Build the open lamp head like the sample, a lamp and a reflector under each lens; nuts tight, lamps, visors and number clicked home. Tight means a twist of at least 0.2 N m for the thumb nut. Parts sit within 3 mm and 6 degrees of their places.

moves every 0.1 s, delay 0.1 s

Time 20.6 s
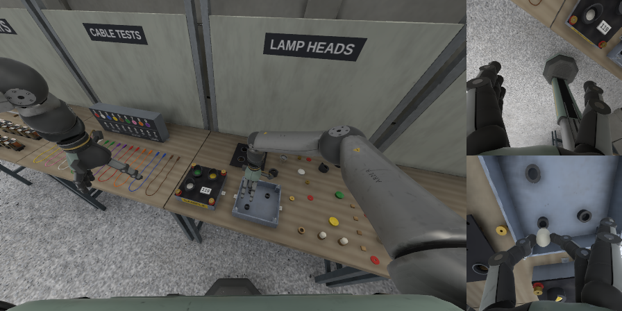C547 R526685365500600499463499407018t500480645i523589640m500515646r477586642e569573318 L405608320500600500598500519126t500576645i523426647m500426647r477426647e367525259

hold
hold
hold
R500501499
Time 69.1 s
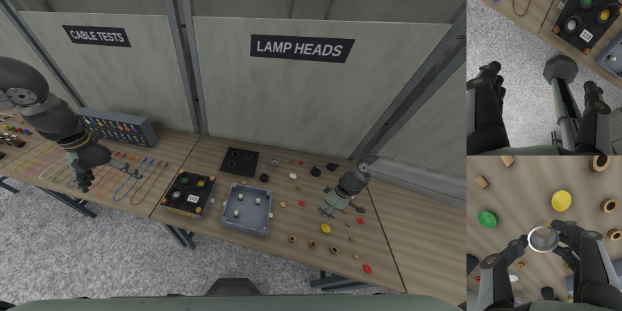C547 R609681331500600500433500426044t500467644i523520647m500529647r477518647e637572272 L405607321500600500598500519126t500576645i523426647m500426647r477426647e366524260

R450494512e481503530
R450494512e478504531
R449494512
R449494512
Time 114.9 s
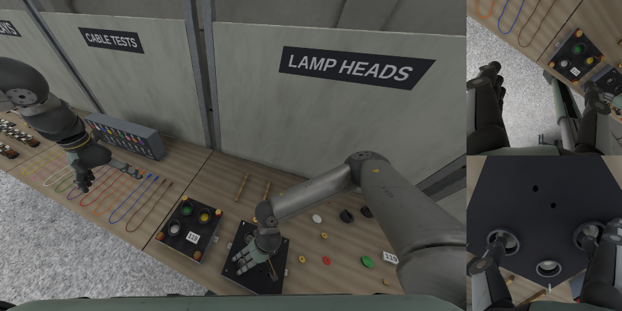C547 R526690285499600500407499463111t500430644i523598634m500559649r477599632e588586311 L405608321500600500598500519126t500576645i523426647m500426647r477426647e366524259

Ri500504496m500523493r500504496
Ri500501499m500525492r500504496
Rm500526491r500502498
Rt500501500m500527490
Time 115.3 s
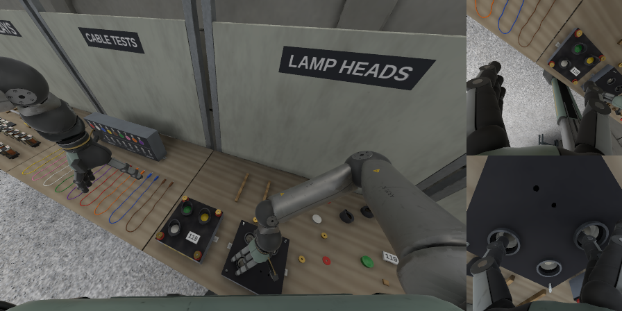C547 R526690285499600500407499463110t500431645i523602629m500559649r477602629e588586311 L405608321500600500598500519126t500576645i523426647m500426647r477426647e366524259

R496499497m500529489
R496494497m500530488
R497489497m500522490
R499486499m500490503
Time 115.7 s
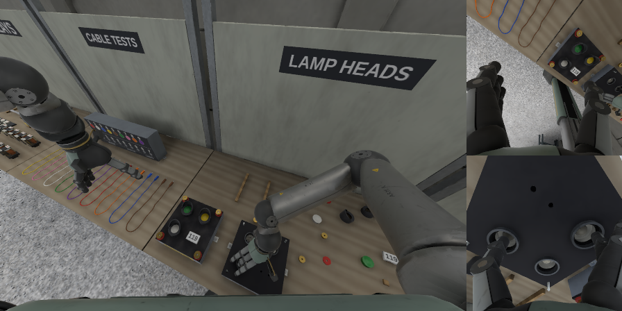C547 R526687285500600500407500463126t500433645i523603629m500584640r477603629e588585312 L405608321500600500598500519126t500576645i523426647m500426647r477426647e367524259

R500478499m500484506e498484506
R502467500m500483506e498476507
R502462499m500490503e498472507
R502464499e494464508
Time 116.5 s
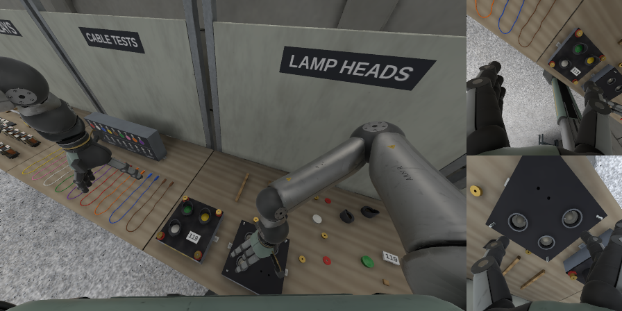C547 R526667285500600500407500463116t500432645i523603629m500566646r477603629e585567316 L405608321500600500598500519126t500576645i523426647m500426647r477426647e367524260

hold
hold
hold
R500500499
hold
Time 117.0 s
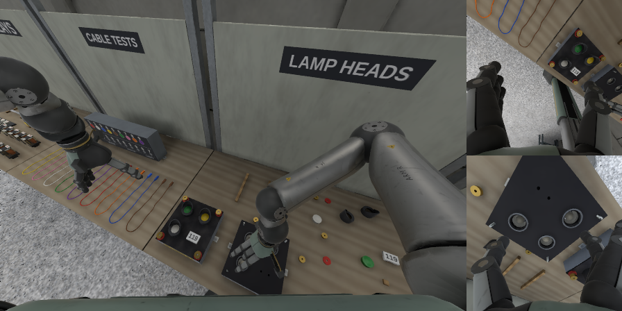C547 R526668285500600500407500463116t500432645i523603629m500566647r477603629e585567316 L405608321500600500598500519126t500576645i523426647m500426647r477426647e367524260

hold
R501500499
hold
B500500499
B499501492
B497504479
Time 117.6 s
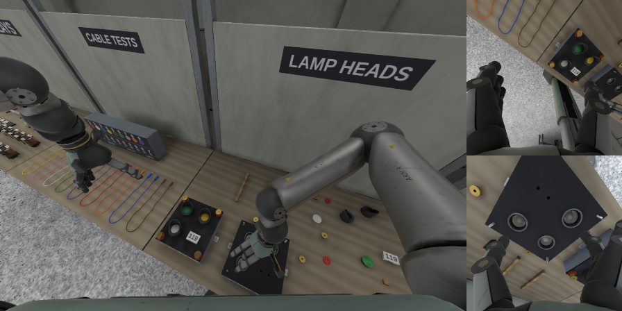C547 R526668285500600500407500463116t500432645i523603629m500566647r477603629e585567316 L405608321500600500598500519126t500576645i523426647m500426647r477426647e367524260

B496507464
B494509451
B493511440
B492513433
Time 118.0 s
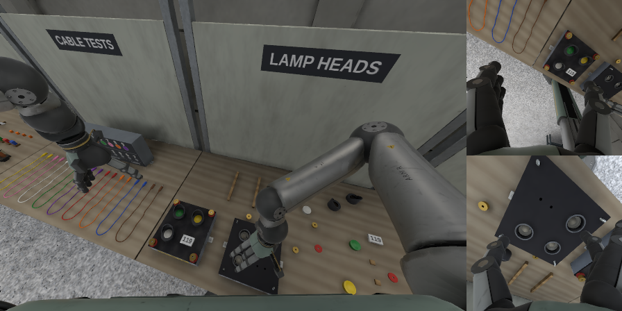C547 R526668285500600500407500463116t500432645i523603629m500566647r477603629e583567318 L405608321500600500598500519126t500576645i523426647m500426647r477426647e367524257

B492513428
B492513428
B492513432
B493511439
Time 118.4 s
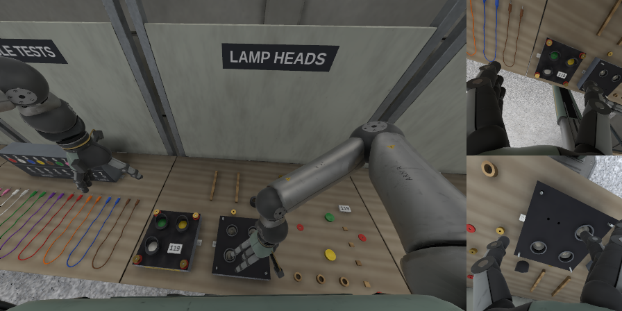C547 R526668285500600500407500463116t500432645i523603629m500566647r477603629e583567319 L405608321500600500598500519126t500576645i523426647m500426647r477426647e366524257

B494509448
B496507460
B497505476
B499502489
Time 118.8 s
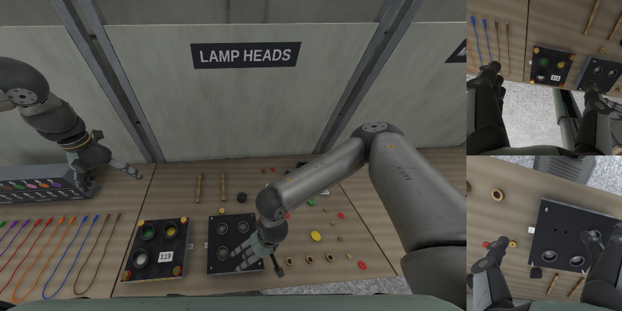C547 R526668285500600500407500463116t500432645i523603629m500566647r477603629e585567316 L405608321500600500598500519126t500576645i523426647m500426647r477426647e367524260

hold
hold
hold
hold
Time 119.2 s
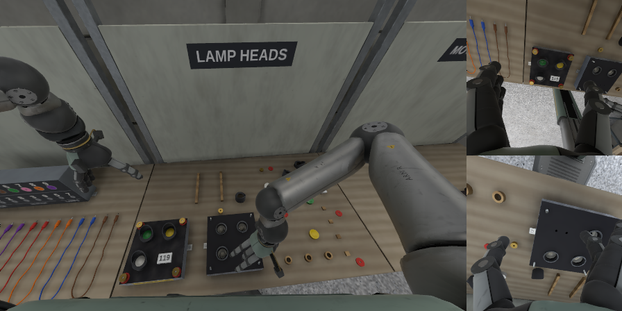C547 R526668285500600500407500463116t500432645i523603629m500566647r477603629e585567316 L405608321500600500598500519126t500576645i523426647m500426647r477426647e367524260

hold
hold
Rt500499500m500501500
Rt500496501m500504501
Rt500494500m500506500
Rt500493500m500506500
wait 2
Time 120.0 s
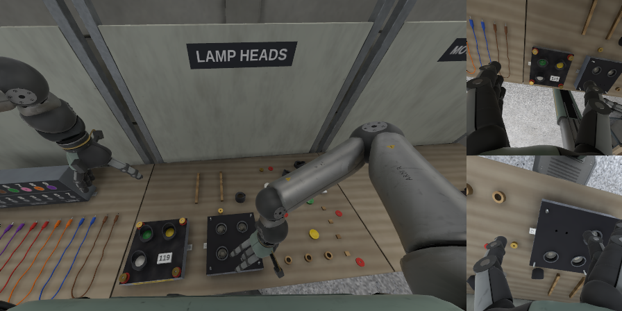C547 R526668285500600500407500463126t500424645i523603629m500574646r477603629e585567316 L405608321500600500598500519126t500576645i523426647m500426647r477426647e367524260

hold
hold
R507497505500495500500t500502500m500498500
R514496513500489500500t500506500m500495500
R522506523500482500500t500509500m500492500
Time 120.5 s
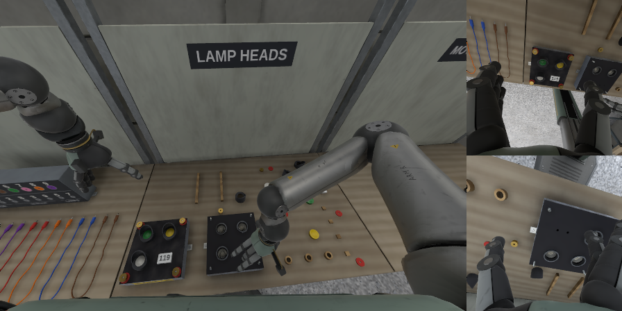C547 R528667287500600500409500458126t500425645i523603629m500573647r477603629e587566316 L405608321500600500598500519126t500576645i523426647m500426647r477426647e367524260

R528518530500476501500t500511500m500490500
R532524534500473501500t500511500m500489500
R532524534500473500500t500509500m500489500e530501485
R532524534501473500500t500507500m500489500e521500487
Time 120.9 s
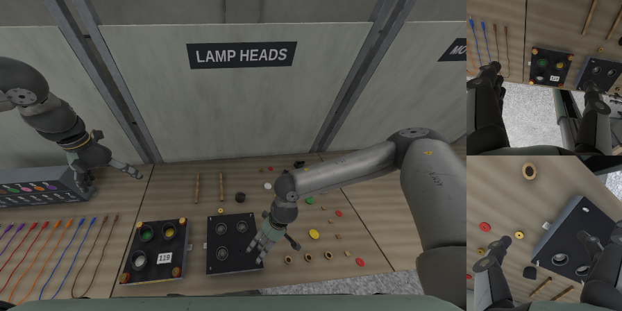C547 R539675301499600499430499429105t500438645i523603629m500560647r477603629e601566309 L405608321500600500598500519126t500576645i523426647m500426647r477426647e367524260

R531523534501472500500t500506500m500489500e518503488
R531523535501472500500t500506500m500489500e518509487
R531524534500472501500t500507499m500489495e514510489
R531524534500472501500t500508500m500489491e510512491
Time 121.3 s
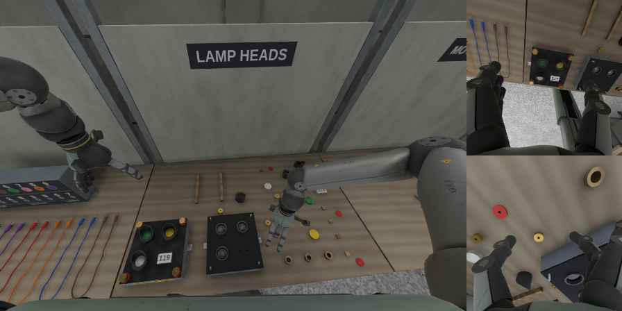C547 R553685316500600500464500407085t500444646i523603629m500547647r477603629e610568304 L405608321500600500598500519126t500576645i523426647m500426647r477426647e367524259

R531523534501473500500t500508499m500489487e506514493
R528522530501475500500t500509497m500490488e501511497
R525520526501478500500t500509494m500496493e499513498
R516518518501485500500t500509491m500496496e497514499
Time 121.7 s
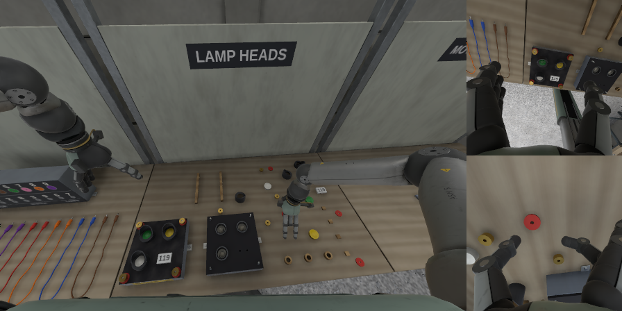C547 R567697332500600500506500400059t500455643i523603629m500532632r477603629e613574300 L405608321500600500598500519126t500576645i523426647m500426647r477426647e366524259

R507515507500493500500t500509489m500497499
R502508502t500510488
Rt500508494
Rt500505502i500498502m500489496r500497503
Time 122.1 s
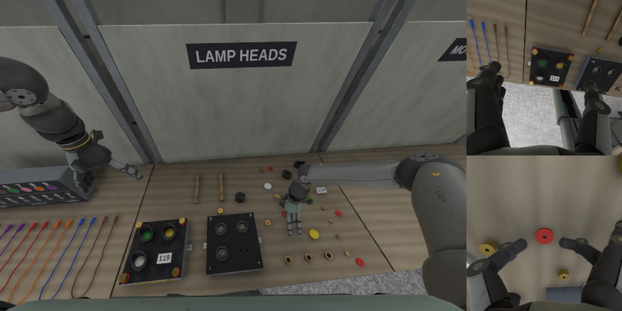C547 R569701334500600500512500401045t500466631i523603629m500529631r477603629e612577301 L405608321500600500598500519126t500576645i523426647m500426647r477426647e367524259

Rt500495504i500500499m500499500r500500501
Rt500498498
Rt500501496
R500502498t500503497i500502498m500496498
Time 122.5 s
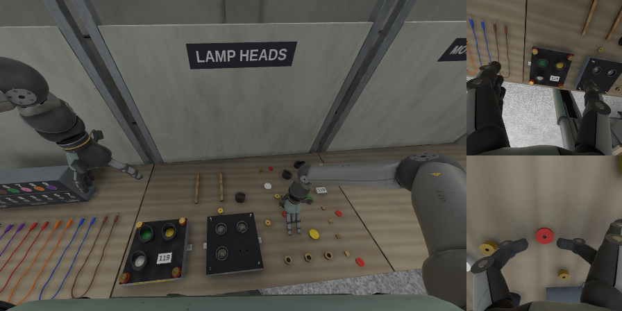C547 R569701334500600500512500401043t500466631i523600632m500527630r477602630e612577301 L405608321500600500598500519126t500576645i523426647m500426647r477426647e367524259

R500505497t500510497i500500499m500484493r500498502
R500509497t500501499i500504497m500502500r500501499
R500511498t500501500i500502498
R500509499i500503498
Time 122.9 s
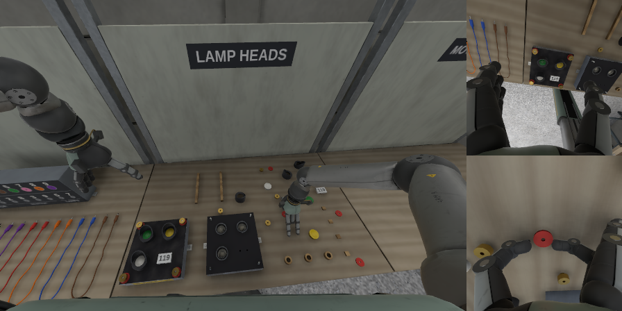C547 R569704333500600500512500401032t500472628i523598633m500521628r477601631e611579301 L405608321500600500598500519126t500576645i523426647m500426647r477426647e367524259

R500505500t500499500i500504496r500502498
R500502499t500499500i500504497
hold
Rt500498501i500502498m500501501
